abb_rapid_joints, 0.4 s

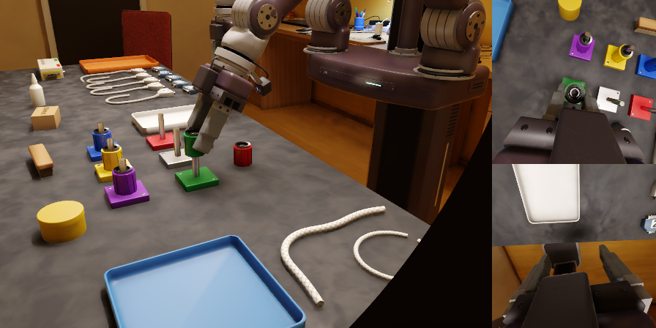R joints 1 1 33 102 0 44 -2, 395 -197 104, 0 0 -100, 0 -100 0, 94. L joints -5 40 21 63 -1 24 2, 674 137 76, 51 -4 -86, -6 -100 1, 34. Torso joints 607. Camera 980 721 328, -52 -75 -41, -82 57 0
T_ROB_R: MoveAbsJ [1.5,1.5,32.7,102.2,0.0,43.7,-1.5], vmax, fine, tool0;
T_ROB_R: g_MoveTo 94.0;
T_ROB_L: MoveAbsJ [-4.9,40.2,21.5,63.1,-0.5,24.5,1.8], vmax, fine, tool0;
T_ROB_L: g_MoveTo 34.0;
Set_torso [606.6];

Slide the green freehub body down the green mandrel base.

T_ROB_L: MoveAbsJ [-4.9,42.8,22.8,62.6,-0.3,21.1,1.5], vmax, fine, tool0;
T_ROB_L: g_MoveTo 0.0;
